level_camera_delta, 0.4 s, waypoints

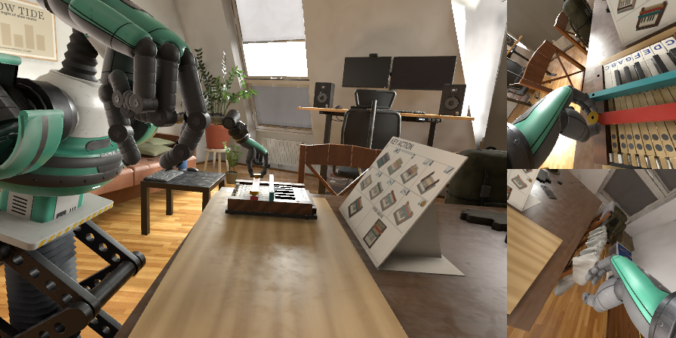R -87 48 290, 1 100 0, 99 -1 -14, 22, tips 15 28 124, 24 65 125, 6 65 125, -10 40 66, -22 39 59. L 27 261 1199, -1 100 0, -94 -1 -35, 21, tips 15 -29 125, 24 -64 126, 6 -65 126, -10 -41 65, -21 -39 59. Base. Camera 352, 1 20 98, 100 -5 0

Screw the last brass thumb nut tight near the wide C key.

R500501500500500500500t500500500i500500500r500500500l500500500 L499500501500592499484t501488497i499508498m500507498r500500495l501499495 B500500500
